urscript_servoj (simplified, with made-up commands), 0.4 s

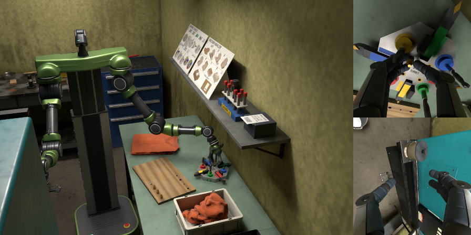R joints 10 42 73 0 -113 -5, 777 -341 251, 67 -7 -74, 74 -7 67, 70, tips 0 -44 146, 12 43 147, -12 43 147. L joints 58 29 65 24 -61 140, 446 724 54, 0 0 -100, 92 40 0, 7, tips 0 11 141, 12 -15 147, -12 -11 146. Torso joints 680. Base. Camera 2133 -183 1386, -83 31 -46, 36 93 -1
right: servoj([0.1828, 0.7402, 1.2783, -0.0034, -1.9727, -0.0863])
right: rq_move(114)
right: set_thumb([0.000, -0.044, 0.146])
right: set_index([0.012, 0.043, 0.147])
right: set_middle([-0.012, 0.043, 0.147])
left: servoj([1.0097, 0.5068, 1.1345, 0.4262, -1.0729, 2.4466])
left: rq_move(241)
left: set_thumb([0.000, 0.011, 0.141])
left: set_index([0.012, -0.015, 0.147])
left: set_middle([-0.012, -0.011, 0.146])
set_torso([0.680])
set_base([0.000, 0.000, 0.0000])

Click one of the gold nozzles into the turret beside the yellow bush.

right: servoj([0.1827, 0.7396, 1.2779, -0.0036, -1.9715, -0.0863])
right: rq_move(113)
right: set_thumb([0.000, -0.045, 0.146])
right: set_index([0.012, 0.044, 0.147])
right: set_middle([-0.012, 0.044, 0.147])
left: servoj([1.0110, 0.5066, 1.1382, 0.4267, -1.0756, 2.4464])
left: rq_move(224)
left: set_thumb([0.000, 0.019, 0.148])
left: set_index([0.012, -0.013, 0.146])
left: set_middle([-0.012, -0.017, 0.146])
set_base([0.000, 0.000, 0.0003])
